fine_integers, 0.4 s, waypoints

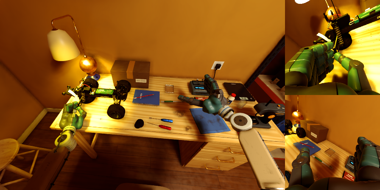R 627 -261 223, 87 48 -13, 49 -82 28, 156, tips 0 -96 181, 43 93 184, 14 93 184, -14 93 184, -43 93 184. L 540 496 71, 91 37 -21, 24 -85 -47, 0, tips 0 19 182, 43 -7 179, 14 -6 179, -14 -7 180, -43 -6 179. Camera 99 8 695, 70 6 -71, 8 -100 0
62701,-26119,22266,-20897,-8629,-19676,15640,0,-9582,18063,4273,9285,18368,1424,9285,18368,-1424,9285,18368,-4273,9285,18368,53965,49573,7075,-20889,1271,-15290,2,0,1929,18164,4273,-653,17950,1424,-647,17947,-1424,-663,17954,-4273,-647,17947

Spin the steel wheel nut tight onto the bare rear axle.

62730,-26177,22233,-20887,-8623,-19687,15640,0,-9581,18064,4273,9284,18368,1424,9284,18368,-1425,9284,18368,-4273,9284,18368,54189,49384,7475,-20906,1134,-15312,0,0,-24,17365,4273,583,17347,1424,588,17344,-1424,573,17351,-4273,588,17344
